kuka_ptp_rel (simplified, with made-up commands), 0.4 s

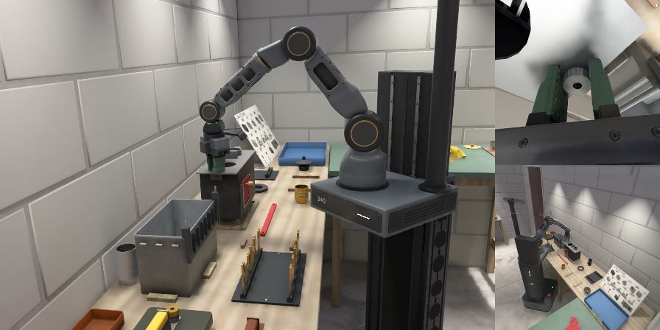R joints 44 29 101 0 50 -49, 391 -325 226, 0 0 -100, -8 100 0, 25. Torso joints 585. Base. Camera 1008 897 594, -50 -83 -26, -85 53 -4

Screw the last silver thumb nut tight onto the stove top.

PTP_REL {A1 0.07, A2 -0.10, A3 0.20, A4 0.15, A5 -0.38, A6 43.56}
GRIP(15.5)
